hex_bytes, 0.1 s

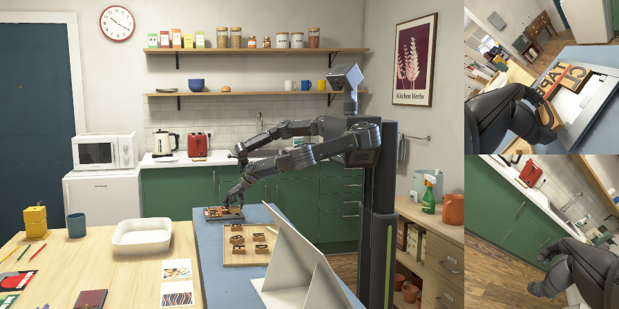R 51 517 2434, 2 99 14, 10 -14 98, 38, tips 13 14 104, 20 64 105, 5 64 105, -9 34 55, -18 33 50. L 4 543 1751, 2 100 0, 100 -2 -8, 45, tips 13 -10 105, 20 -68 105, 6 -68 105, -9 -36 47, -18 -35 43. Base. Camera 610, 0 16 99, 100 1 0

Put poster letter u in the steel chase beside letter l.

80080080080080080086B80080080080080080080080080080080080080080080086C7E08137FD80B787A1E7FE7EC7F9800800800800800800800800800800800800800800800
